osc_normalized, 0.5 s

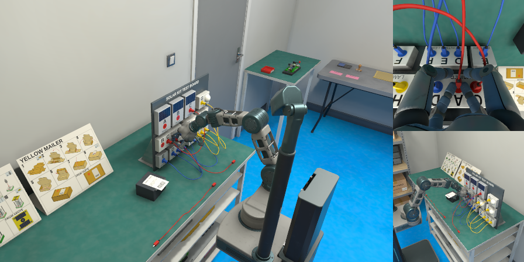R 649 -153 178, 65 2 -76, 52 72 46, 28, tips 0 -29 158, 29 0 158, 0 18 158, -18 0 157. Base. Camera -320 1044 1214, 49 -69 -53, -80 -60 4

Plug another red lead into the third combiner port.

[0.018, -0.004, 0.002, -0.002, -0.042, 0.010, 0.84, 0.000, 0.000, 0.000, 0.000, 0.000, 0.000, 0.000, 0.000, 0.000, 0.000, 0.000, 0.000, 0.002, 0.000, 0.000]
